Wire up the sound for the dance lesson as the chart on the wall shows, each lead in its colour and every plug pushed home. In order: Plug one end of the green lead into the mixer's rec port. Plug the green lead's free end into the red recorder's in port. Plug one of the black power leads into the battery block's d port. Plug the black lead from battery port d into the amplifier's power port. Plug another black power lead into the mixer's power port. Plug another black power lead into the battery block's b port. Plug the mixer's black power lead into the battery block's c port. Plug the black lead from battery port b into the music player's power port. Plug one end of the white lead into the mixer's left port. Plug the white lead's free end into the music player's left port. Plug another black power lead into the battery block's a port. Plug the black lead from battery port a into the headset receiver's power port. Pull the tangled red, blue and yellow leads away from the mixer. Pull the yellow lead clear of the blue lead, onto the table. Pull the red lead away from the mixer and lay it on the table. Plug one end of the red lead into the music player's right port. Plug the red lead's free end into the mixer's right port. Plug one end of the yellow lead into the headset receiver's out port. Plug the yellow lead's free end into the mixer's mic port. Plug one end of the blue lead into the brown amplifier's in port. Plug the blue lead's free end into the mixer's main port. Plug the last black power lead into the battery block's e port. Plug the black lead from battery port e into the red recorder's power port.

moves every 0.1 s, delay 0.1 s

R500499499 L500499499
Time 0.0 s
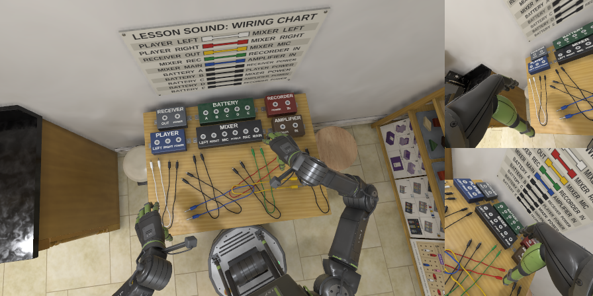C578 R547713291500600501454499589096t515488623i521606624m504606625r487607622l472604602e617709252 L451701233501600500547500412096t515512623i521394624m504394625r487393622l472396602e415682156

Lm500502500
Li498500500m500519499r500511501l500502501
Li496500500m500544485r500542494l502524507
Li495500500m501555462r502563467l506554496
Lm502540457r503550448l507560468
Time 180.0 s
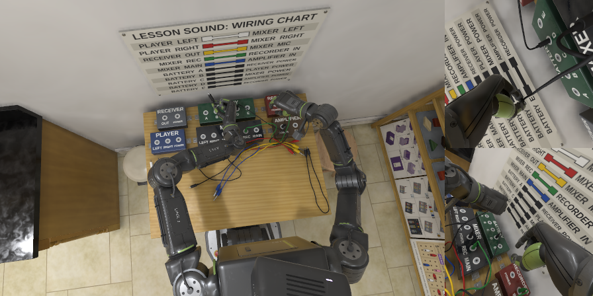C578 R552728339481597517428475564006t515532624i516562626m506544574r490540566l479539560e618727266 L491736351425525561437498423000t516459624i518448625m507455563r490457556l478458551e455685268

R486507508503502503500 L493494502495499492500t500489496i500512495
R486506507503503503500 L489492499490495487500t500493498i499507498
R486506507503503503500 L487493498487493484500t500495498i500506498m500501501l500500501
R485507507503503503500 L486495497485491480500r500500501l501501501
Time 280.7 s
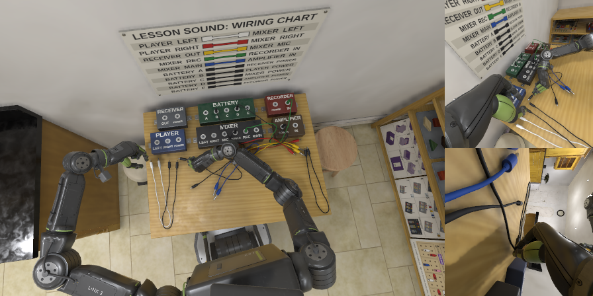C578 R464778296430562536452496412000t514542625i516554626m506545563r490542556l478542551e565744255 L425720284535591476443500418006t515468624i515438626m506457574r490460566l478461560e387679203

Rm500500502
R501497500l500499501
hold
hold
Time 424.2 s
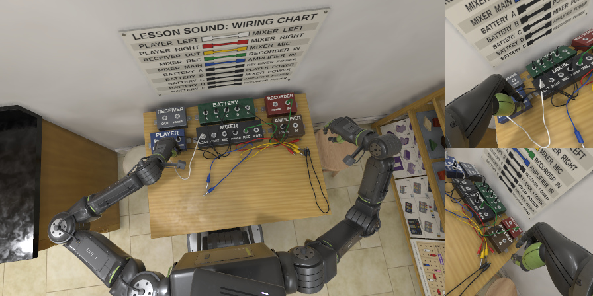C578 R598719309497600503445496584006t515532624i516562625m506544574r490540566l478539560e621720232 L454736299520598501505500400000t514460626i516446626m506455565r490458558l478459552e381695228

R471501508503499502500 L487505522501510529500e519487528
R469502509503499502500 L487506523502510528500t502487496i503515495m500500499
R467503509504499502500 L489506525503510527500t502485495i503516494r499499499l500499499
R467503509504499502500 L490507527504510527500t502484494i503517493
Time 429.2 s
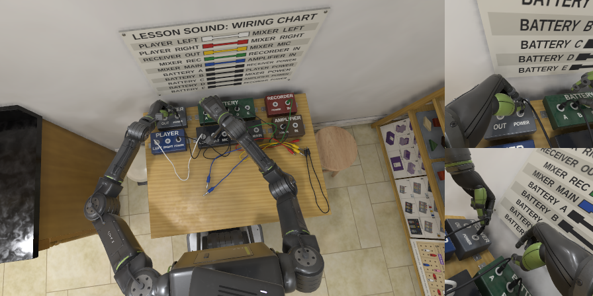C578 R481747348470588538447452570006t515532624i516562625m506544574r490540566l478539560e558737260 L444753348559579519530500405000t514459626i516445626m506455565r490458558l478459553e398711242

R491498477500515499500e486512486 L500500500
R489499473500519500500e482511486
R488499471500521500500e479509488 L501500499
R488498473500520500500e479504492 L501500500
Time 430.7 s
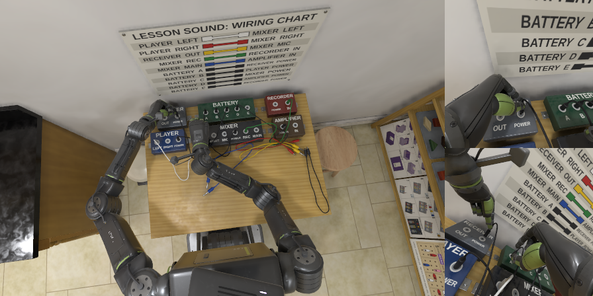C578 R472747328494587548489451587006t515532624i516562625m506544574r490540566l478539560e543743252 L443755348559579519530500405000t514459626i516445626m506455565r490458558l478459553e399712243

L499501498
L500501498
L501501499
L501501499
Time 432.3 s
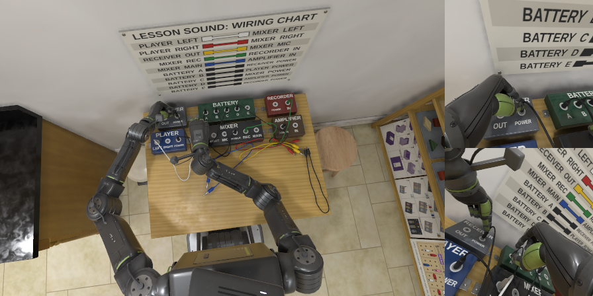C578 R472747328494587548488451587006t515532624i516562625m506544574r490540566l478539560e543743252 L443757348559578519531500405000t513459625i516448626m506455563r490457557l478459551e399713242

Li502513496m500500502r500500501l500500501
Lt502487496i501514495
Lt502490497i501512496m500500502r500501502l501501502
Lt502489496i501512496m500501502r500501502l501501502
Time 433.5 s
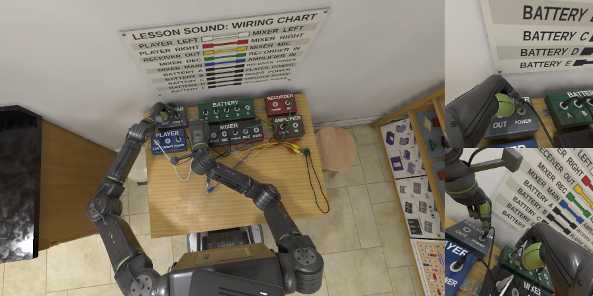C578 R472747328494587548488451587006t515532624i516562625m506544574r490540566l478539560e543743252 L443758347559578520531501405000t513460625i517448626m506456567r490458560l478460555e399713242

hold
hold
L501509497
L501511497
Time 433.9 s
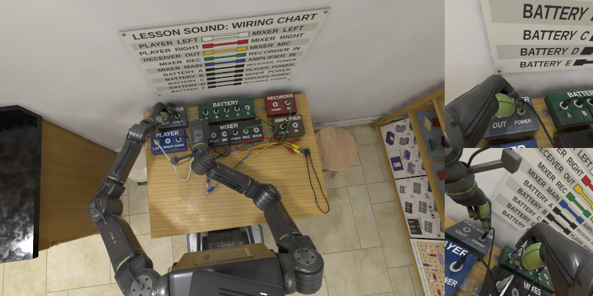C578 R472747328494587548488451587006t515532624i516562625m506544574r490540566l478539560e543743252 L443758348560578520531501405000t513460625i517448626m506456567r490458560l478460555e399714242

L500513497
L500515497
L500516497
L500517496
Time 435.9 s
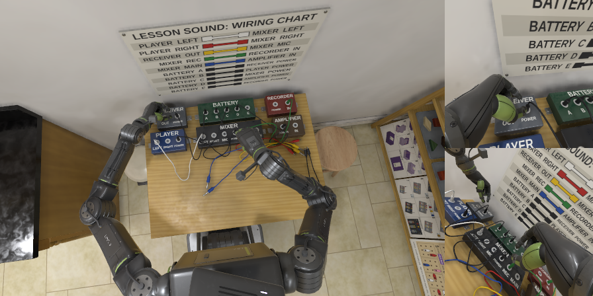C578 R521730307486596525452472583006t515532624i516562625m506544574r490540566l478539560e594735249 L438751344559579517527500404007t515469624i515437625m506457574r490460566l478461559e395711239

R551489479494488496500 L494470474499518503500t499500500i500501500
R551489479494489496500 L491470468499523504500t500495499i500505499m500500499
R551490479494489496500 L490469464500525505500t501491497i502509497m500500497r500500497l500500497
R551491479494489496500 L490471462500526506500t500501500i500499500m500500501r500500501l501500500
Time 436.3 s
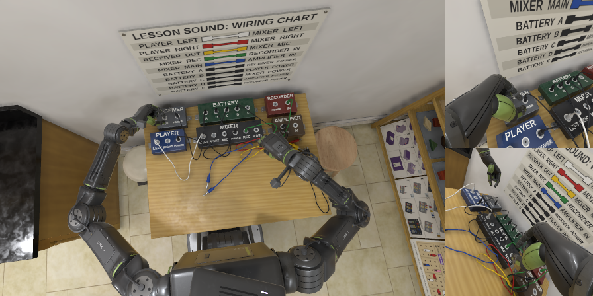C578 R543726297489598515437482575006t515532624i516562625m506544574r490540566l478539560e616723238 L435739332556583500500500400002t515466624i516441625m506457573r490460566l478461559e389705235

R552491479494489496500e532464461 L491473461500527506500r500500501
R552490479495489495500e522474464 L491474461501528505500m500500502l500500502
R550490480496489495500e510492471 L490475462502527505500l500500501
R544492481496490496500 L491478464502525505500
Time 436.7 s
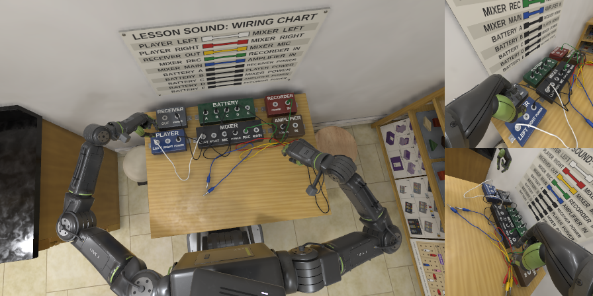C578 R564722288494600506424492564006t515532624i516562625m506544574r490540566l478539560e630709221 L431728315544588481461500408005t515467624i516439625m506457575r490460566l479461559e383701230

R538494483496492496500 L492481468501523504500
R530496487497493496500 L494486474501518503500
R522496491497495497500 L495489481501513502500
R512498494 L497494489500507501500
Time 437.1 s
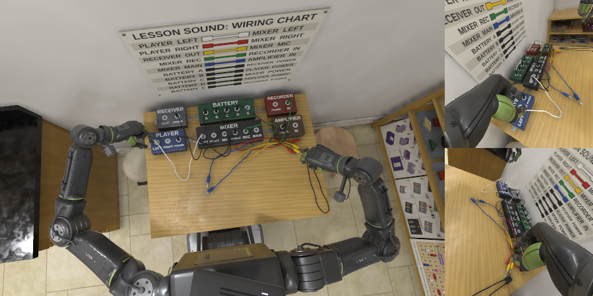C578 R579720281499600501416498554006t515532624i516562625m506544574r490540566l478539560e630712214 L428721302532591473436500423005t515468624i516438625m506457575r490460566l479461560e381697227

hold
hold
R500499500
hold
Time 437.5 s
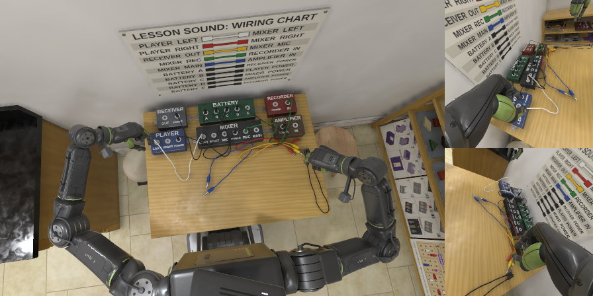C578 R581719281500600500416500554006t515532624i516562625m506544574r490540566l478539560e630712213 L427720300530591471433499426005t515468624i516438625m506457575r490460566l479461560e381696227

hold
hold
R499499499
L499500499
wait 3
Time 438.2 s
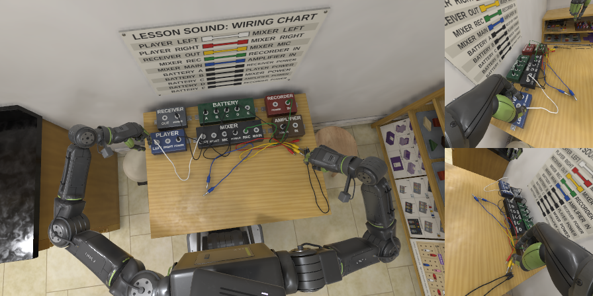C578 R581719281500600500416500554006t515532624i516562625m506544574r490540566l478539560e630712213 L427720300530591471433499426005t515468624i516438625m506457575r490460566l479461560e381696227

B497499495
B489496482
L501498497 B479491465
B470488449
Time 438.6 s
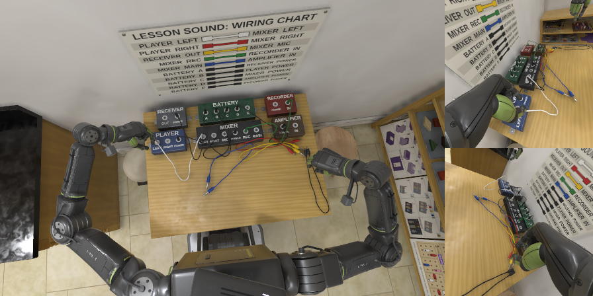C578 R585719276500600499418501557006t515532624i516562625m506544574r490540566l478539560e631712209 L432721301530591470430499428005t515468624i516438625m506457575r490460566l479461560e382696228

B465487441
B464486440
B468487447
B475491460
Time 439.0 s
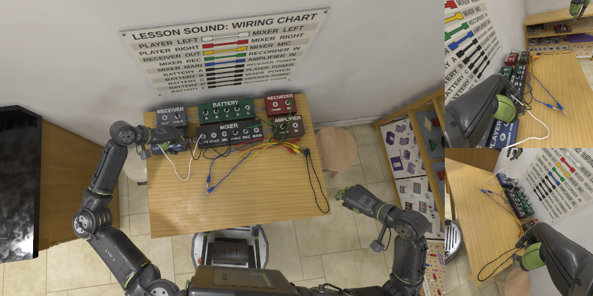C578 R608719244499600500429499570006t515532624i516562625m506544574r490540566l478539560e640712174 L462719295524591466419499442005t515468624i516438625m506457575r490460566l479461560e398696233

B486495477
hold
hold
hold
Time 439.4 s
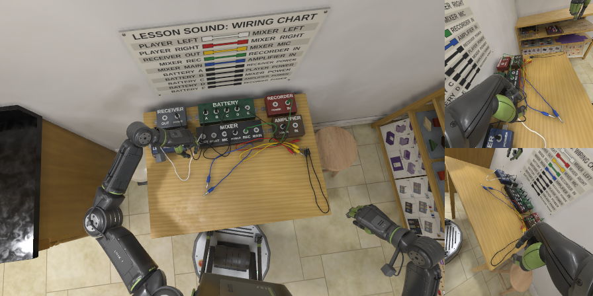C578 R613719234500600500433500574006t515532624i516562625m506544574r490540566l478539560e643712156 L470720293522591465415499447005t515468624i516438625m506457575r490460566l479461560e406696235

hold
L501497496
hold
hold
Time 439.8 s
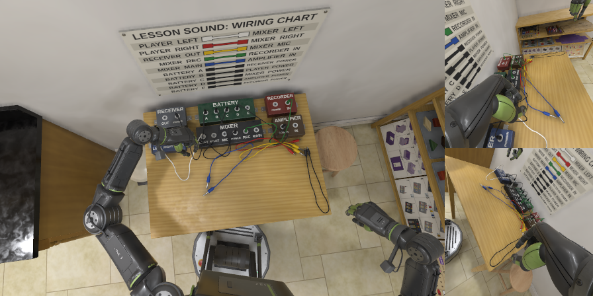C578 R613719235500600500433500574006t515532624i516562625m506544574r490540566l478539560e643712157 L470720294522591464416499446005t515468624i516438625m506457575r490460566l479461560e406696235

hold
hold
R491502506502501501500t501503500i500498500
R481506513504502503500t501507498i501494498m500500498r500500498l501500498
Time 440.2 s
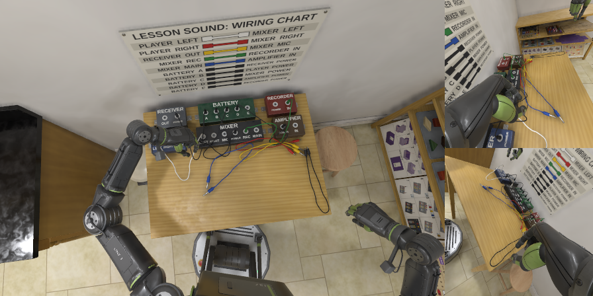C578 R613720235499600500433500574006t515532624i516562625m506544574r490540566l478539560e643712157 L470720294522591464416499446005t515468624i516438625m506457575r490460566l479461560e406696235

R472509521505503504500t500502500i500498500m500499500r499500500l501500500
R464512528506503505500t500498501i500502501r500500501
R457516534508504507500i499503501m500500501r500500501l500500501 L499499499
R453518537510505507500e492521526
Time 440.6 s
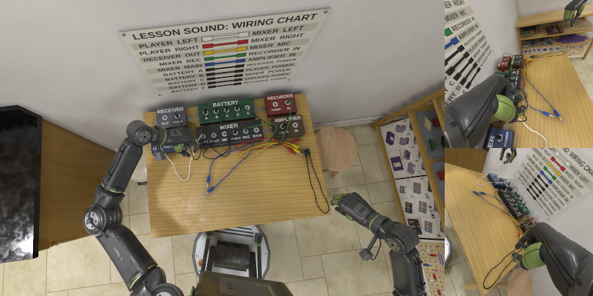C578 R600725246493599507437490577002t515534624i516560625m506543574r490540566l479539560e643711160 L470720294522591464416499446005t515468624i516438625m506457575r490460566l479461560e406696235

R451519538511505507500t500499500e483536532
R449519538511505508500e474543535
R450519538510505507500e467545533
R451520538510505507500
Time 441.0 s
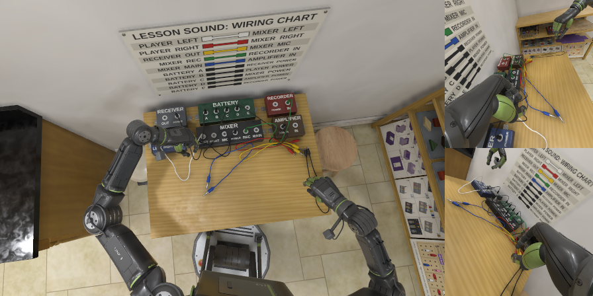C578 R579734263484596522445472579004t515533624i516561625m506544574r490540566l479539560e637724173 L470720294522591464416499447005t515468624i516438625m506457575r490460566l479461560e406697235

R451522537511505506500
R451524537511505506500
R452524537511505506500
R452526536511505506500
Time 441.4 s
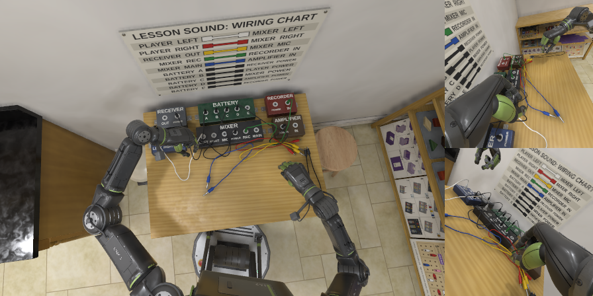C578 R557744281477590537453456577004t515533624i516561625m506544574r490540566l479539560e619741185 L470720294522591464416499446005t515468624i516438625m506457575r490460566l479461560e406696235

R454528535510505505500
R456529534510505505500
R462528529509504504500
R469527522507504503500
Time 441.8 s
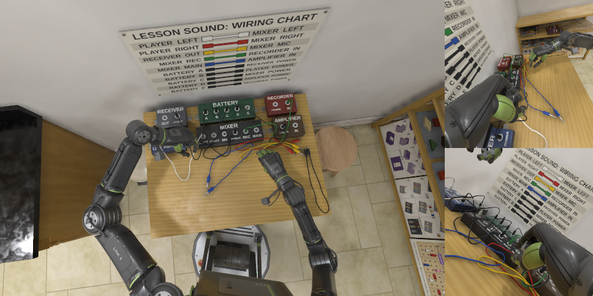C578 R538756297473582551462442572004t515533624i516561625m506544574r490540566l479539560e597752191 L470720294522591464416499446005t515468624i516438625m506457575r490460566l479461560e406696235

R478523515505503502500
R486520510504502502500
R493516506
R497513502
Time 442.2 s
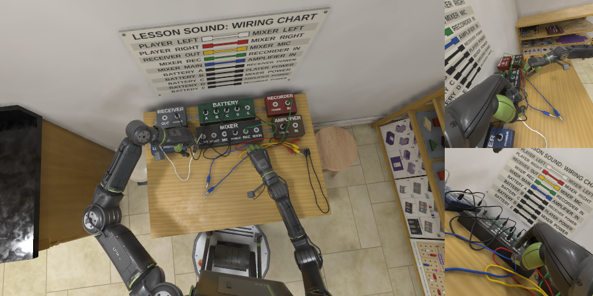C578 R529765304472577557466436569004t515533624i516561625m506544574r490540566l479539560e584756192 L470720294522591464416499446005t515468624i516438625m506457575r490460566l479461560e406696235

R499507500
R500502499501500500500
R500499499
hold
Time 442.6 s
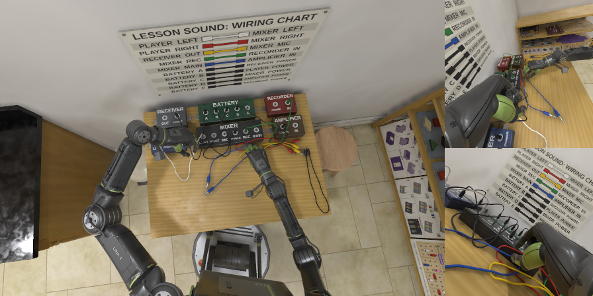C578 R528768304472577558467436569004t515533624i516561625m506544574r490540566l479539560e582756192 L470720294522591464416499446005t515468624i516438625m506457575r490460566l479461560e406696235

hold
hold
R502499499
hold
hold
R501498499
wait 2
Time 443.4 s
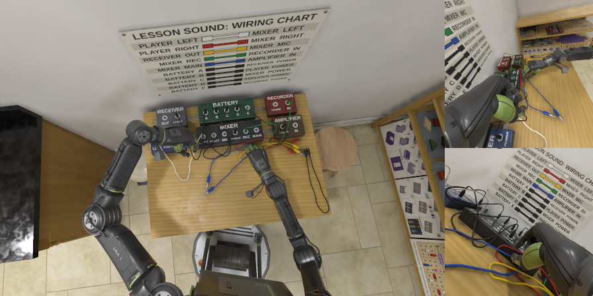C578 R528768305472577558467436569004t515533624i516561625m506544574r490540566l479539560e582756192 L470720294522591464416499446005t515468624i516438625m506457575r490460566l479461560e406696235

R498503501
R496508504
R494511507
R494512508
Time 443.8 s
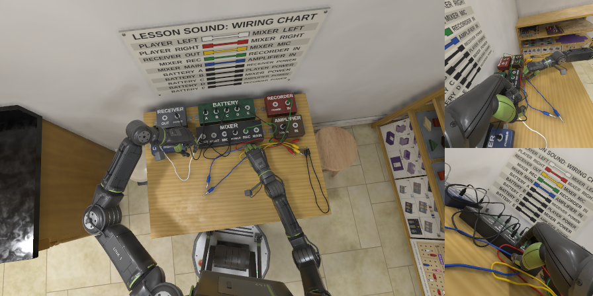C578 R527771306472577558466436569004t515533624i516561625m506544574r490540566l479539560e582756193 L470720294522591464416499446005t515468624i516438625m506457575r490460566l479461560e406696235

R494512508
R495510507
R497507505
R499504502
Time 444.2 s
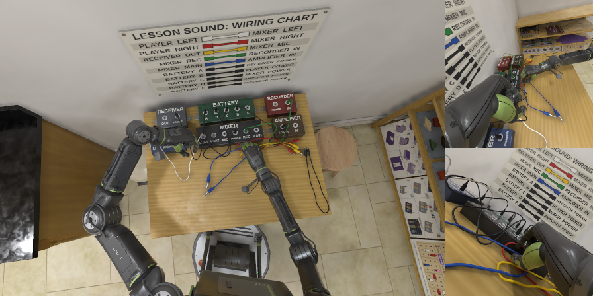C578 R525776310472577558467436569004t515533624i516560625m506544574r490540566l479539560e579754197 L470720294522591464416499446005t515468624i516438625m506457575r490460566l479461560e406696235

R500502501
Ri500503501
hold
Rt500505500i500499501
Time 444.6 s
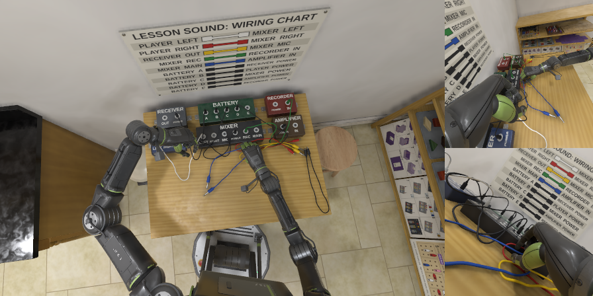C578 R524777310472576558467436569003t515533624i516558625m506544574r490540566l479539560e578754198 L470720294522591464416499446005t515468624i516438625m506457575r490460566l479461560e406696235

Ri500498501
Rt500505500i500497501
Rt500505500i500496500
Rt500505500i501495500
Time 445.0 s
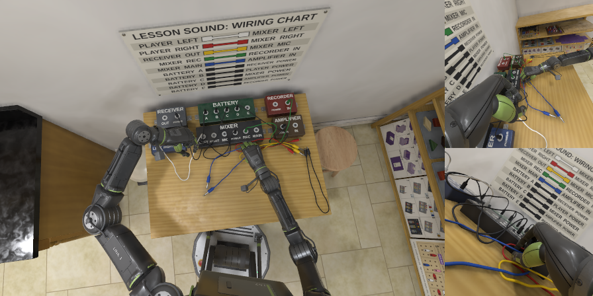C578 R524777311472577558467436569000t515538625i516555626m506544574r490540566l479539560e578754198 L470720294522591464416499446005t515468624i516438625m506457575r490460566l479461560e406696235

Rt500505500i501495499
Rt500507499i501494498
Rt500508499i501493498
Rt500505499i500496499
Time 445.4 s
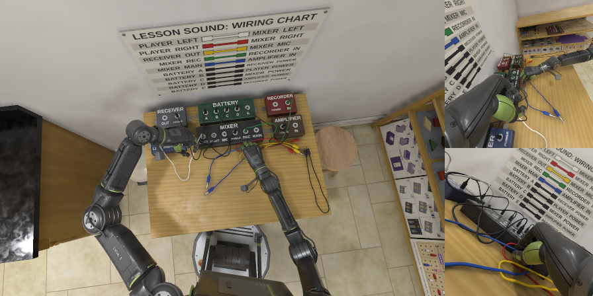C578 R524777311472577558467436569000t515540625i516554626m506544574r490540566l479539560e578754198 L470720294522591464416499446005t515468624i516438625m506457575r490460566l479461560e406696235

Rt500509497i501490497m500500498r500500499l500500499
Rt501514494i502485494m500500497r500500497l501500497
Rt501516494i503483494m500500497
Rm500500497r500500497l501500497
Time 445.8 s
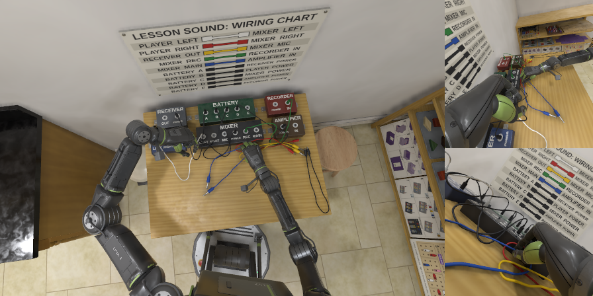C578 R524777311472577558467436569000t515542625i517552626m506544572r490540564l479539558e578754198 L470720294522591464416499446005t515468624i516438625m506457575r490460566l479461560e406696235

Rm500500497r500500497l501500497
Rt501516494m500500497r500500497
Rm500500497r500500497l500500498
Rm500500497r500500497l500500498
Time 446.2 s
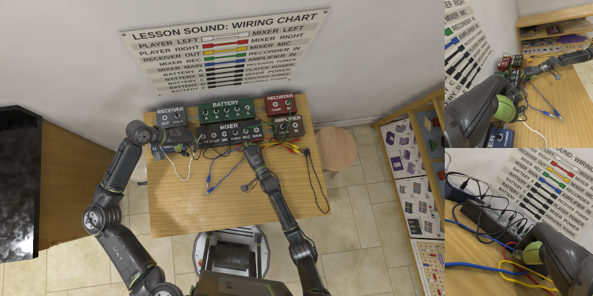C578 R524777311472577558467436569000t515541625i517551625m507544568r490540561l480539555e578754198 L470720294522591464416499446005t515468624i516438625m506457575r490460566l479461560e406696235

R502497498m500500497l500501498
R507489494501499501500m500500497r500501498
R513480490503498502500l500501499
R520472487504497503500m500501498l500501499
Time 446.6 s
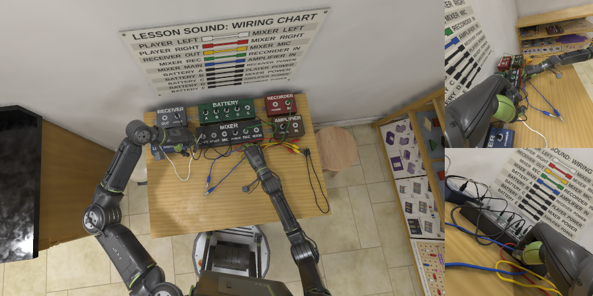C578 R526774309471576559466435568000t515541625i517551625m507544564r491540558l479540552e580754197 L470720294522591464416499446005t515468624i516438625m506457575r490460566l479461560e406696235

R523468486503497503500r499501499
R525466486503497502500l500501499
R525465487504497502500r499501499
R525465489504497503500r500501499
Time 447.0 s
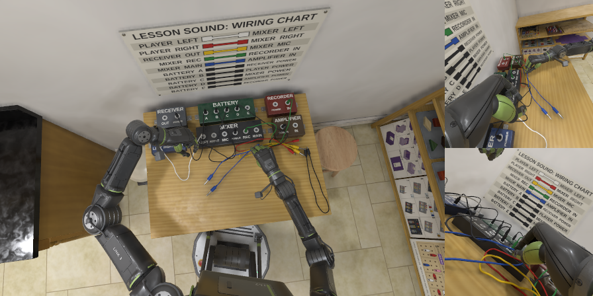C578 R535760304466571561466430563000t515541625i517551625m507545563r490541557l478541551e594752194 L470720294522591464416499446005t515468624i516438625m506457575r490460566l479461560e406696235

R525464490503497503500r500502499
R522463489503497502500
R518461489504497502500
R512460489504497503500e518489499
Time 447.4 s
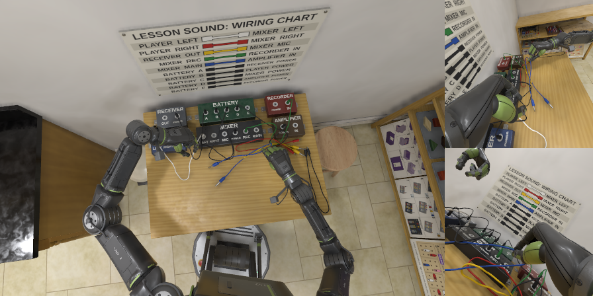C578 R545745299461567563466426558000t515541625i517551625m507545563r490543556l478542551e609746192 L470720294522591464416499446005t515468624i516438625m506457575r490460566l479461560e406696235

R506457488504497503500e512492501
R499457488503497502500e508493504
R495457489503498502500e504493507
R492459489504498503500e499496509
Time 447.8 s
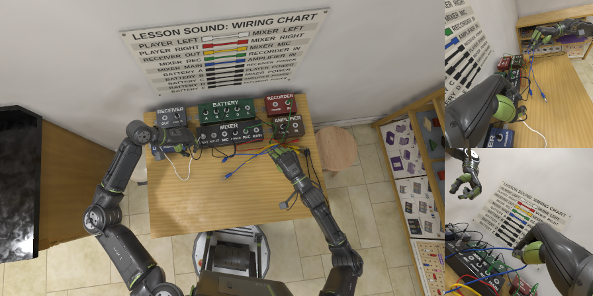C578 R546726295456562565466422553000t515541625i517551625m507545563r490543556l478542551e615742192 L470720294522591464416499446005t515468624i516438625m506457575r490460566l479461560e406697235

R489460489504497503500e496497511
R487460489503497503500
R486459489504497503500
R487459489504497502500
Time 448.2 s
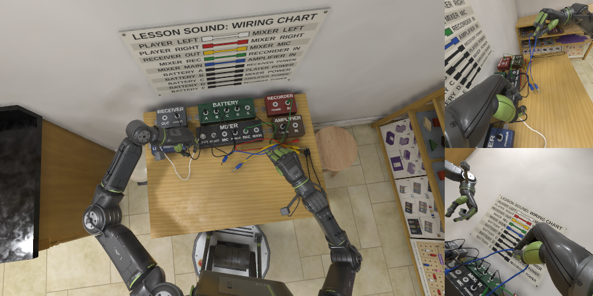C578 R540709291451557566468418547000t515541625i517551625m507545563r490543556l478542551e613740196 L470720294522591464416499446005t515468624i516438625m506457575r490460566l479461560e406696235

R487459489504497502500
R486460489503497503500
R486460489503497503500
R487460489504497502500
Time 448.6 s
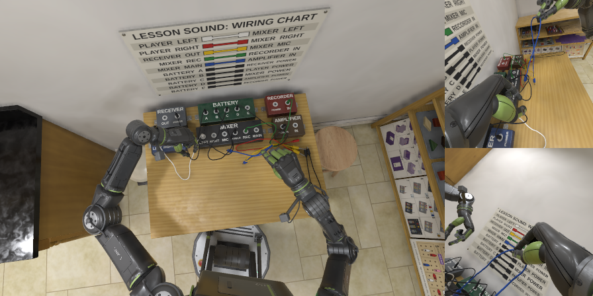C578 R534692286446552567469415541000t515541625i517551625m507545563r490543556l478542551e610738205 L470720294522591464416499446005t515468624i516438625m506457575r490460566l479461560e406696235

R487459488504497502500
R487460488504497503500
R487461489504497503500
R490470491503497502500
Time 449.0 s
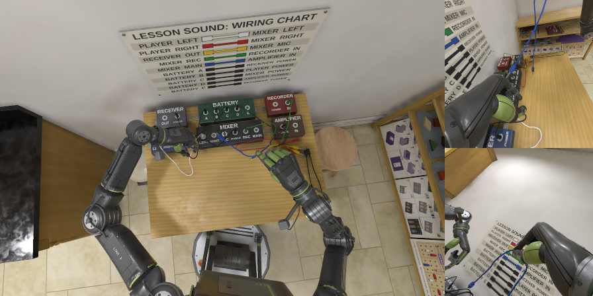C578 R527674282442546567470411535000t515541625i517551625m507545563r490543556l478542551e605733215 L470720294522591464416499446005t515468624i516438625m506457575r490460566l479461560e406696235

R494480493503498502500
R498490496502498502500
hold
hold
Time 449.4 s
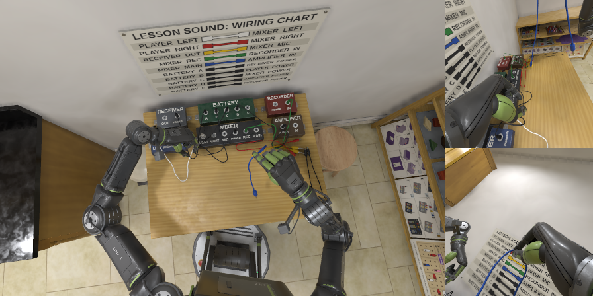C578 R525667280438542566471409531000t515541625i517551625m507545563r490543556l478542551e602729220 L470720294522591464416499446005t515468624i516438625m506457575r490460566l479461560e406696235

hold
R501499499
hold
hold
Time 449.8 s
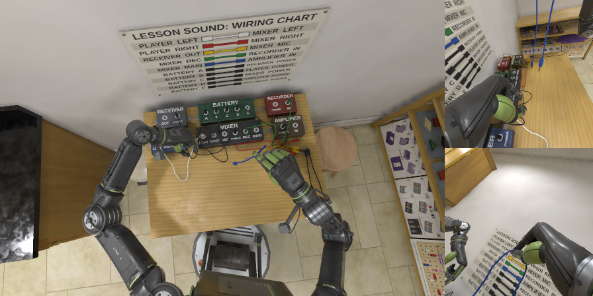C578 R525667280438542566471409531000t515541625i517551625m507545563r490543556l478542551e602729220 L470720294522591464416499446005t515468624i516438625m506457575r490460566l479461560e406696235

hold
hold
hold
hold
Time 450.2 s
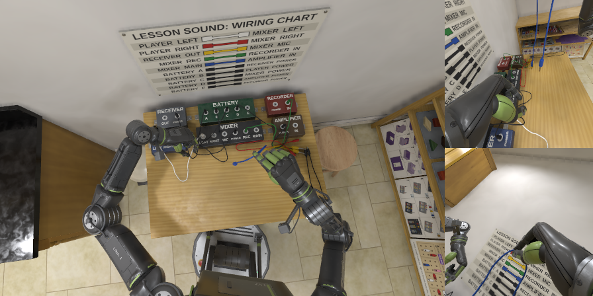C578 R525667280438542566471409531000t515541625i517551625m507545563r490543556l478542551e602729220 L470720294522591464416499446005t515468624i516438625m506457575r490460566l479461560e406696235

hold
hold
hold
hold
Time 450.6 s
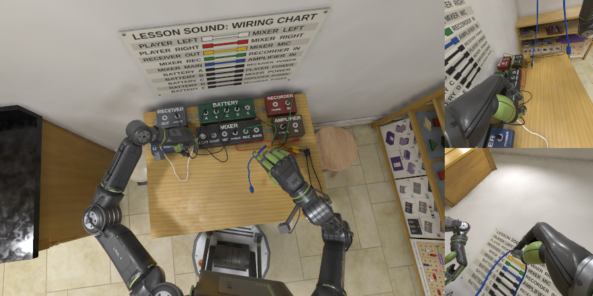C578 R525667280438542566471409531000t515541625i517551625m507545563r490543556l478542551e602729220 L470720294522591464416499446005t515468624i516438625m506457575r490460566l479461560e406696235

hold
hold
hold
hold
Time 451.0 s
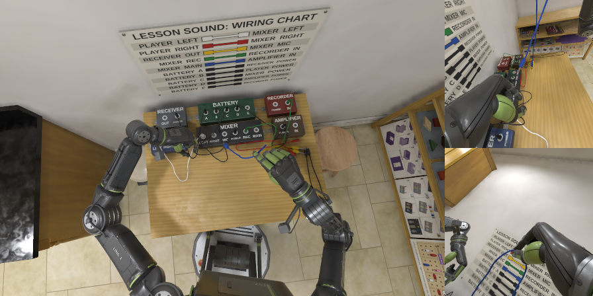C578 R525667280438542566471409531000t515541625i517551625m507545563r490543556l478542551e602729220 L470720294522591464416499446005t515468624i516438625m506457575r490460566l479461560e406696235

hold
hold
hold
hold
